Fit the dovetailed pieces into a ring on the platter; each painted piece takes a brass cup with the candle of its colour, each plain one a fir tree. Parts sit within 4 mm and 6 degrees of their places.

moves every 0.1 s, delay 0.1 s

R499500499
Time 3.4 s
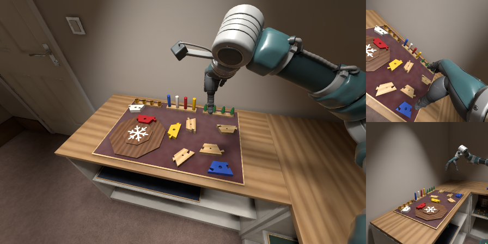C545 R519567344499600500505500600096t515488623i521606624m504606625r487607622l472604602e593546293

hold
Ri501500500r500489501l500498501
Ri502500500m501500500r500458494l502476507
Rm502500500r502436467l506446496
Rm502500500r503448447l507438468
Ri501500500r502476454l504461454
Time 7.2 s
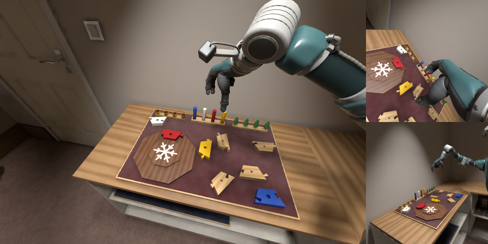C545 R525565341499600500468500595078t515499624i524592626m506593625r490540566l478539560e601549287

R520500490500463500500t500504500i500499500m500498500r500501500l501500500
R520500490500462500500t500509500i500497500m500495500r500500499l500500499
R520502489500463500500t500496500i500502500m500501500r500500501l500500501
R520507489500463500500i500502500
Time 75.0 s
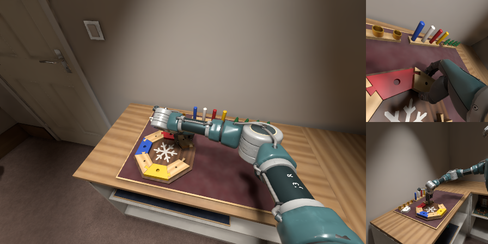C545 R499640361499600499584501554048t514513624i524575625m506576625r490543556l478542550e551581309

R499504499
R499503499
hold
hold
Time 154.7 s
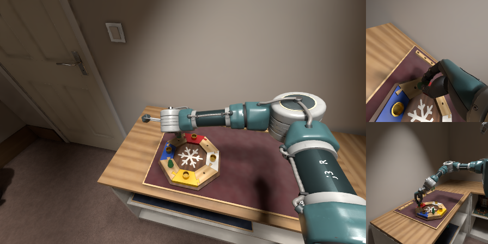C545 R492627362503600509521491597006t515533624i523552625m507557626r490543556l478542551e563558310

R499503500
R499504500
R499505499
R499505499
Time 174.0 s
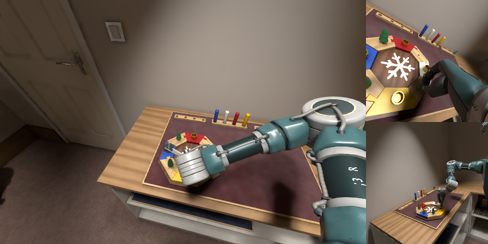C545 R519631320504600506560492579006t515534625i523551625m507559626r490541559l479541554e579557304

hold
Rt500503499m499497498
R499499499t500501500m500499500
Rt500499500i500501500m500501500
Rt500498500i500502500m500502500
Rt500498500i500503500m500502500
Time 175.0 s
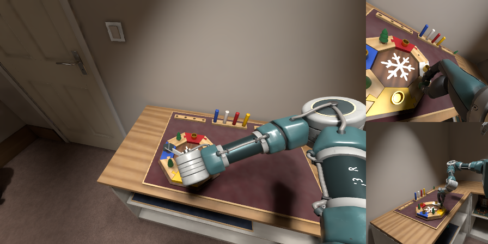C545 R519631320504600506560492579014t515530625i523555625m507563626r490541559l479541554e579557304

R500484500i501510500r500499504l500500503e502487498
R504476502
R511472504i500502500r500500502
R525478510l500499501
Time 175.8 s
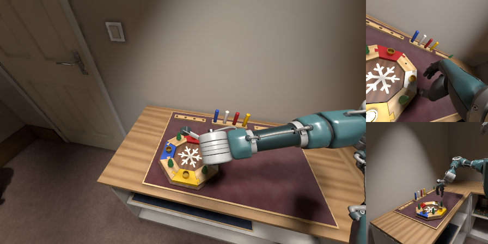C545 R534619327503600506559494580034t515522625i524571626m507571626r490540566l478540558e596548291

R556499526500498500500e535502457
R556500526499498501500l500499501e531503458
R557499526499497501500e524505462
R557499526e518504468
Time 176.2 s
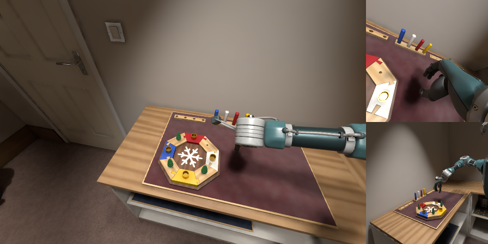C545 R558619339502600504556495582034t515522625i524571626m507571626r490540566l479539559e611548273

R556499526500498500500
R556499527500498500500
R557499527500498500500
R556500526499497500500e503502494
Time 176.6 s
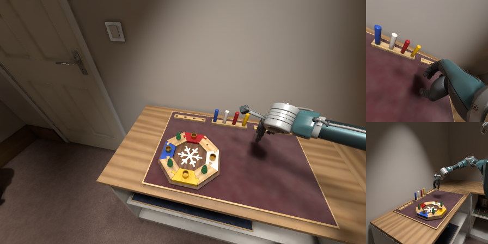C545 R582618351501600504554496584034t515522625i524571626m507571626r490540566l478539560e617549262

R556499526e501500498
R556498526500498500500e498500505
R556499526500498500500e496503510
R556499527499497500500e492502517
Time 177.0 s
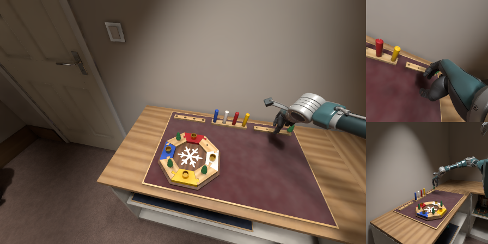C545 R604618361501600502551498586034t515522625i524571626m507571626r490540566l478539560e617550261

R554502526
R549508524500498500500
R543515520500498500500
R532519515
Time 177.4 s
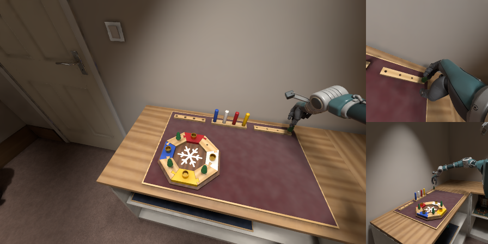C545 R630619374500600501548499588034t515522625i524571626m507571626r490540566l478539560e613552270

R521519510500499500500
R509515505
R502510502
R499504500
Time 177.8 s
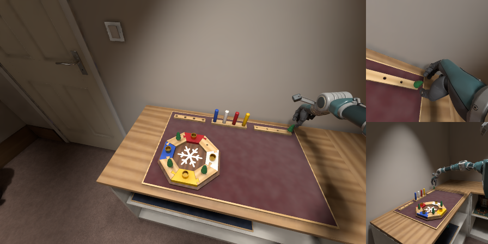C545 R641627379499600500547500588034t515522625i524571626m507571626r490540566l478539560e608559278

R498501499
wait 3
R498499498
hold
R498498497
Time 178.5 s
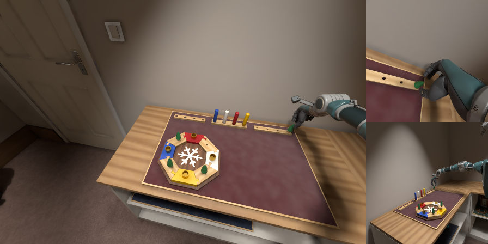C545 R641629379499600501547500589034t515522625i524571626m507571626r490540566l478539560e607560279

hold
hold
hold
R497504499t500504500i500497500m500496500
R497508499t500506500i500495500m500494500
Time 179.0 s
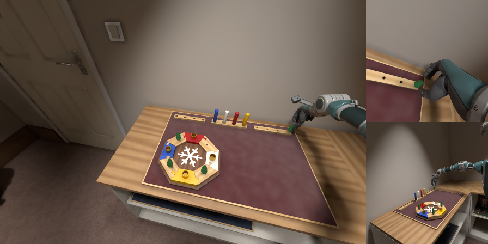C545 R641628379499600501547500588034t515522625i524571626m507571626r490540566l478539560e607560279

R497511499500499500500t500506500i500494500m500494500
R498511499t500506500i500494500m500494500
R498508499t500505500i500494500m500494500
R498504499t500505500i500494500m500494500
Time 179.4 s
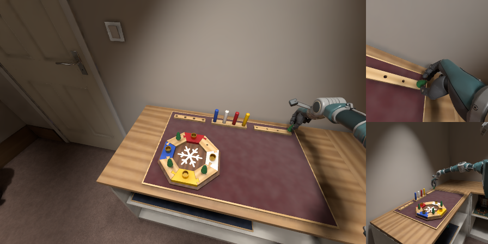C545 R641632379499600501546500589023t515527625i524566626m507566626r490540566l478539560e606563280

R498501498t500505500i500494500m500494500
R498500498t500505500i500494500m500494500
Rt500501499i500494499m500499499
Ri500495500
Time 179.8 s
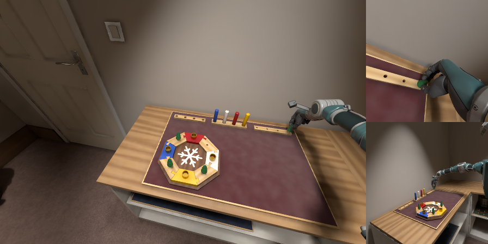C545 R641634379499600501546500589011t515533625i524558626m507559627r490540566l478539560e606564280

R498500498t500507498i499497499m499495498l500500499
Rt501512497i499497498m499493498r500500497l501500498
Rl501500497
Ri499496498m500492497r500500497l501501497
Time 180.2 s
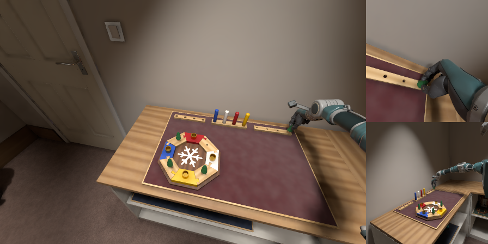C545 R641634379499600501546500589009t515533624i524556626m506559626r490540565l478539559e606564280

Rt501511497i499495498r500500497
Rt501512496m500491496r500500497l501501497
Rr500500497
Rr500500497l500500498
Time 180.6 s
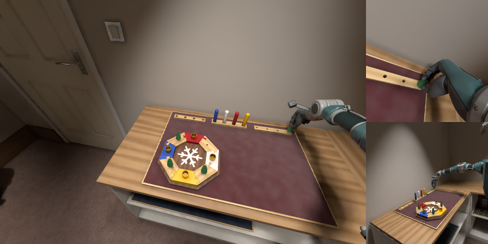C545 R641634379499600501546499589008t515534624i524556625m506559626r490540562l479540556e606564280

R498498498r500501497l500500498
R497492498
R495484498t501512497r500501498l500501498
R488472496e506481493
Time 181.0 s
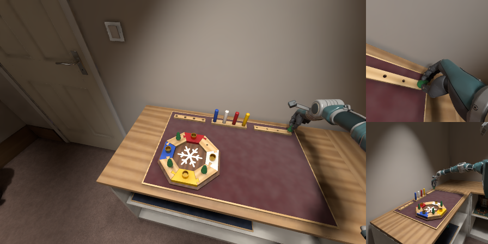C545 R641634379499600501546500589008t515535624i524556625m506560626r490541558l479540553e606563280

R478465493
R464468490500500499500t501507498i498496499m500493497r499501499l500501499
R452478488501500499500t501508498
R443488487501500499500t501509497i498495499m499492497
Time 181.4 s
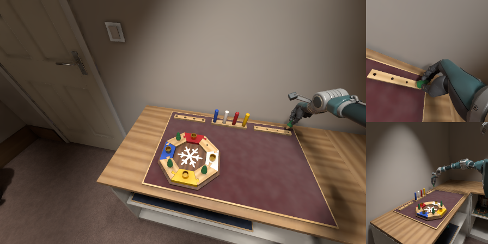C545 R633622378500600501546499589007t515535624i524556625m507559626r490541557l478541552e610554274

R439495486501500499500t501511497i499494498r500501499e504490492
R437499486501500499500t501512496e501492497
R437499486e499494500
R438499486501500500500e496495506
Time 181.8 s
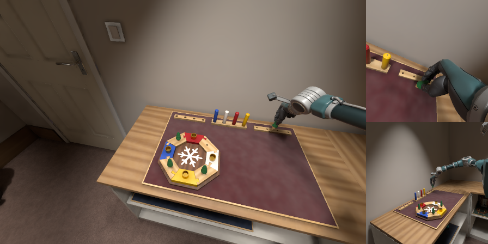C545 R608619372502600503546496589007t515535625i524556625m506558626r490542556l478542551e613549269

R438500486501500499500m500492496
R438500486501500499500
R438499486
R438499486501500500500e485495521
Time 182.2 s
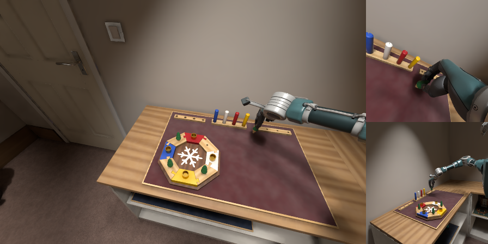C545 R583619367503600505546494589007t515535624i524556625m506558626r490543556l478542551e611547273

R438500486501500499500e481494525
R438500486501500499500e477496528
R439500486501500499500e474498529
R441500487e470498530
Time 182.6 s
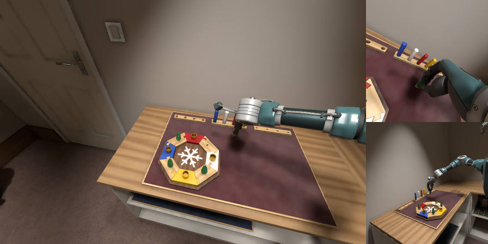C545 R557619361504600506546493589007t515535624i524556625m506558626r490543556l478542551e603546283

R444500488501500499500e468499529
R453505489t500510497i499496498m500493497
R463511491t500508498m500494497
R476513494
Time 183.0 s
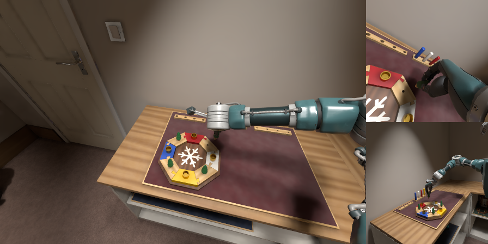C545 R535620356506600508546491588007t515535624i524556625m506558626r490543556l478542551e591545295

R486511496i499496499
R493508498i499497499
R497505499
hold
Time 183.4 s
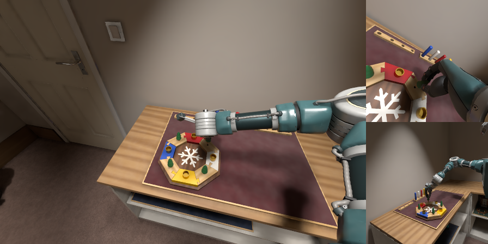C545 R527625354506600507546491588007t515534625i524556625m506558626r490543556l478542551e585548299

hold
hold
hold
R499499499501500499500
hold
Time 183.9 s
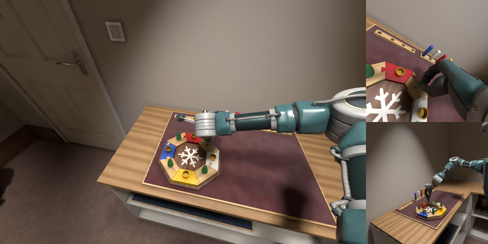C545 R527626354506600507546491588007t515535625i524556625m506558626r490543556l478542551e585549299

hold
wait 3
R500500500
hold
hold
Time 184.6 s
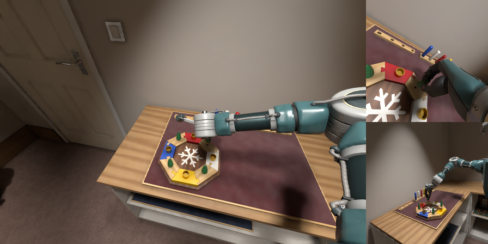C545 R528626355506599508546490588007t515535625i524556625m506558626r490543556l478542551e585549299

hold
R500500499499500500500
R500502499498500499500
R500503499497500499500
R500503498
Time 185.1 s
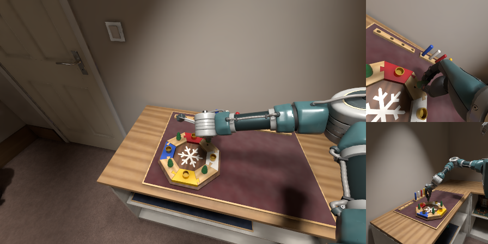C545 R528626354507600506546491589007t515535625i524556625m506558626r490543556l478542551e585549299

R500503499
R499504499e499501501
R499505499e496499502
R499505499e499502501
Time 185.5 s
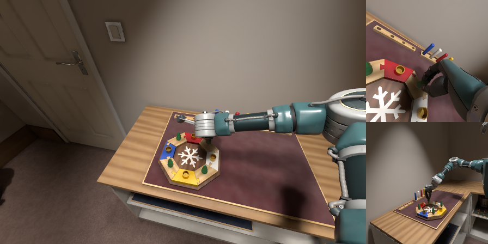C545 R528629354507600505546493589007t515535625i524556625m506558626r490543556l478542551e585550300

R499505499e499504501
R500505499
R499504499
hold
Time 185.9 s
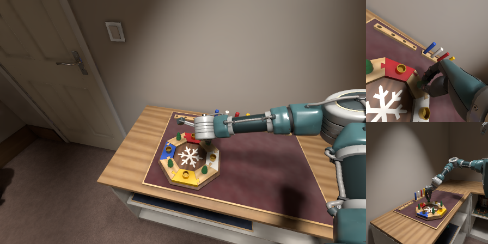C545 R528631354507600505546492589007t515535625i524556625m506558626r490543556l478542551e584550300

R499501499
hold
Rt501510497i499496499m500493497
Rt500505499i500498500m500496499
R499500499t499500500i500500499m499500500
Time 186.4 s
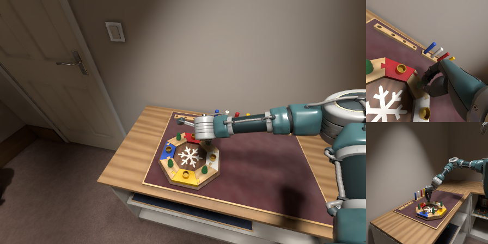C545 R528631354507600505546492589007t515535625i524556625m507558626r490543556l478542551e584551300

Rt500499500i500501500m500501500
R500500499t500498500i500502500m500502500
Rt500498500i500503500m500503500
Rt500497500i500503500m500503500
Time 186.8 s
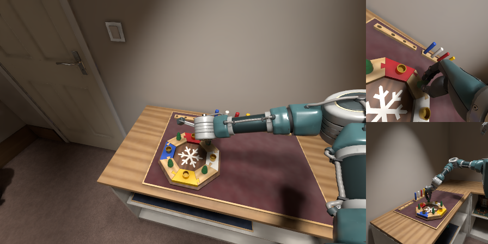C545 R528631354507600505546493589011t514533625i524558625m506560626r490543556l478542551e584551300

R499499499t501492500i500509500m500508499r500500503l500499503
Rt501488499i500514500m500512499r500499504
R499495499t501488499i500514500m500513499r500498507l501498506
R499488499t500492500m500508500
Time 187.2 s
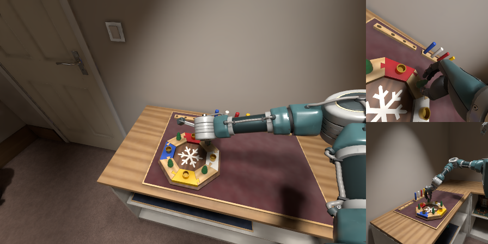C545 R528631354507600505546493589030t515524624i524569625m506570625r490542559l478541554e584551300

R501478501r500500504l500500503
R506469504r500500502l500500502
R517468511499500500500r500500502l500500502
R530476520499500501500e519487484
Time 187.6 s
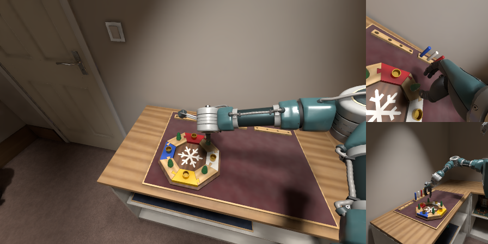C545 R529623355507600505546492589042t515518625i524575625m506575625r490541564l478540558e586547298

R542486528499500502500r500500502e520493483
R549493533499500502500
R552497535499500502500
R552499535499500502500
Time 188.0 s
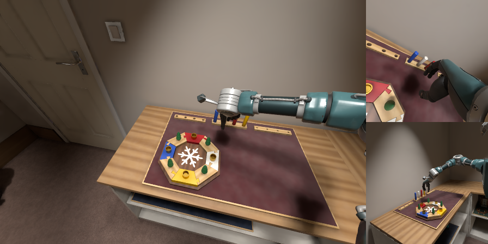C545 R548615368505600503546496589042t515518625i524575625m506575625r490541566l478540559e594543292

R552499534499500502500e508506494
R551499534499500502500e503505498
R547501531e499508503
R541506527500500501500e497512505
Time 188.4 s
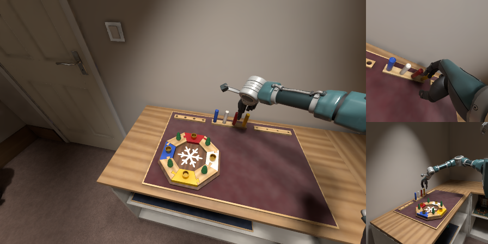C545 R570615383501600500546499589042t515518625i524575625m506575625r490541566l478540559e598546289

R532509521500500501500e495511506
R521512514
R511511507500500500500
R504508502
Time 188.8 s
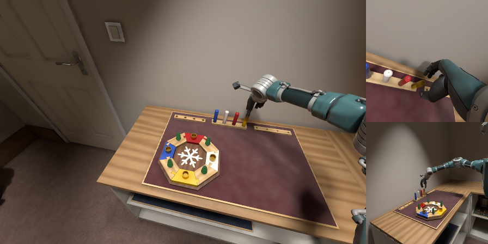C545 R582619391500600500546500589042t515518625i524575625m506575625r490541566l478540559e596550291

R501504500
hold
hold
R498499499
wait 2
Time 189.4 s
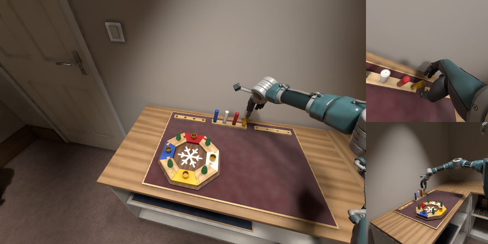C545 R584622392500600500546500589042t515518625i524575625m506575625r490541566l478540559e596552291

hold
R498504498t500506500i500495500m500495500
R498509498
R498512498t500506500m500495500
R498511499501500501500t500505500i500495500m500495500
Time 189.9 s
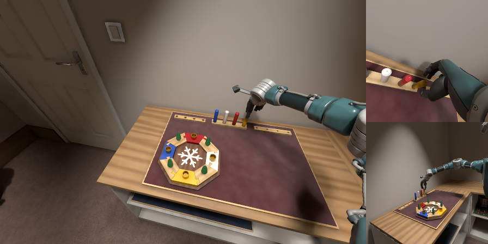C545 R583624392500600500546500589035t515522625i524571625m506572625r490541566l478540559e596553292

R498509499t500505500m500495500
R499505499500500500500t500505500i500496500m500495500
Rt500505500i500495500m500495500
R499500498t500505500m500495500
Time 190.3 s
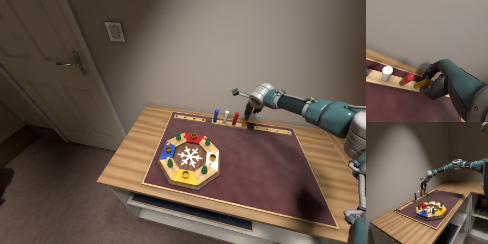C545 R583628392499600500546500589022t515528625i524566625m506565625r490541566l478540559e595555292

Rt500505500i500495500m500495500
Rt500505500i499495500m500494500
Rt500500499i500495500m500500499
R499500499t500500499i500495500m500500499
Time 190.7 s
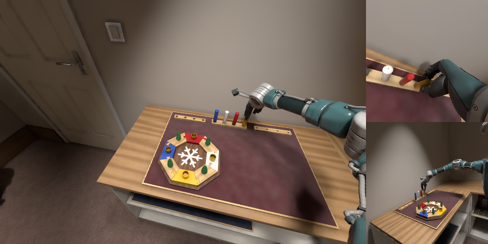C545 R583628392499600500546500589014t515531625i524560625m506561626r490541566l478540559e595555292

Ri500495500
hold
R499499499t500507498i499498499m500497499r500500499
Rt501513497i499497498m500494498r500500497l501500498
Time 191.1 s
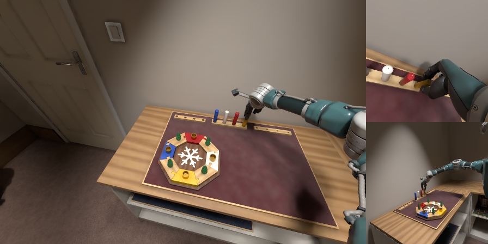C545 R583628392499600500546500589014t515530624i524556626m506562625r490541566l478540559e595555292

Rt502517495i498495497m500493497
Rt502515496r500500497l501500497
R499497499t501511497i499495498r500500497
R498491499l501500498
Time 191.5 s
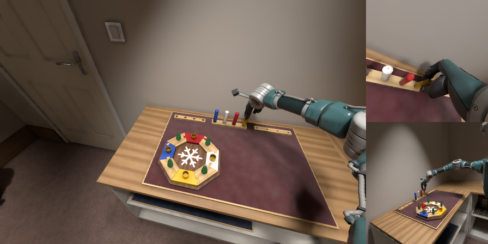C545 R583628392499600500546500589011t515533624i523557625m507562625r490541563l479540557e595555292

R497482497r500500497l500500498
R491469491l500500498
R483459484e508478490
R470459473t501512496r500501497l500501498e509476488
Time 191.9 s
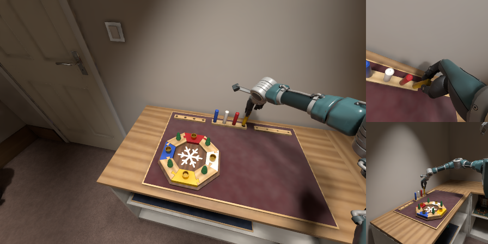C545 R582621390499600500546500589011t515533624i524557625m507562625r490541560l479540554e597552290

R459467463t501513496i499494498m499492497l500501498e509479487
R453480457t501515495i498493498l500501498e506484490
R451490456499500499500t502516495m499491496r500501498
R449497455l500501499
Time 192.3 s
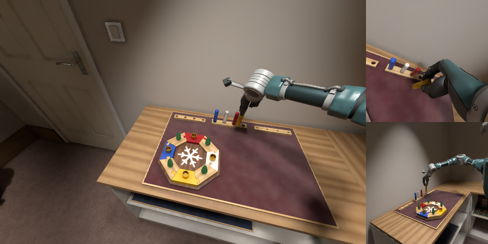C545 R564607375499600501546500589011t515533624i524556625m506562625r490541557l478541552e601542285

R449500455498500500500
R449501455e492494507
R449500455e487492511
R449500454e483492514
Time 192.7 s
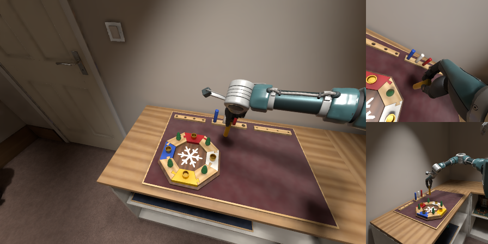C545 R544607356500600499546501589010t515533624i523557625m506562625r490542556l478542551e599540285

R449501455499500500500e477494518
R449501455e472494521
R449501455
R450500456498500499500
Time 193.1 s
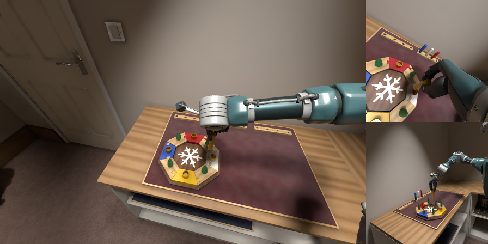C545 R523607337500600499546501589010t515533624i523557625m506562625r490542556l478542551e591536293

R453501458t501515495i499493497r499501500
R459506463e460499521
R467511469e464503517
R477513479
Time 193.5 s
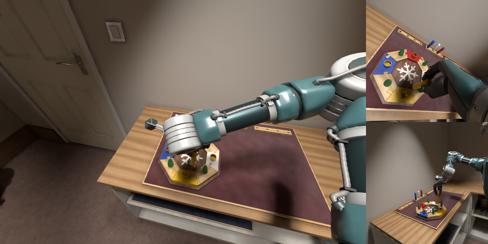C545 R506609321501600497546502589010t515533624i524556625m506562625r490543556l478542551e574535303

R485512487t500510497i499496499m500493497
R493509494
R497506498
R499503499
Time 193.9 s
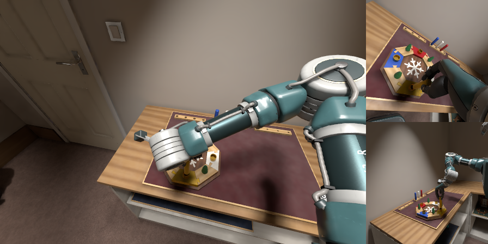C545 R500613316501600497546502589011t515533624i524556625m506562625r490543556l478542551e566537307

hold
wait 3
R499500499
R498502499
R498504499
